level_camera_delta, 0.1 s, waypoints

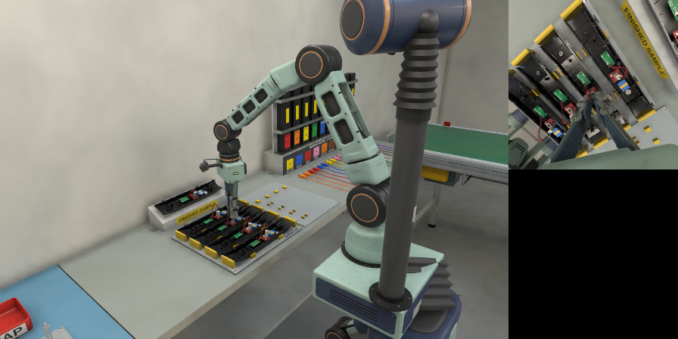R -92 582 1095, 0 100 0, -43 0 90, 10. Base. Camera 1448, -1 37 93, 100 3 0

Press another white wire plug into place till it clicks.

R499501498500522500490 B500500500
